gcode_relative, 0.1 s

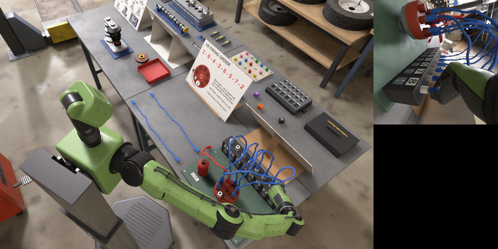R 403 -650 972, 72 -20 -66, 34 94 8, 1, tips 14 36 124, 15 61 125, 7 45 63, -10 43 55. Base. Camera -206 -531 2113, 50 30 -81, 52 -85 0

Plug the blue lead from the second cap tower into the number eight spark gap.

G91 G1 X0.0 Y0.0 Z0.0 A0.0 B0.0 C0.0 S0.0
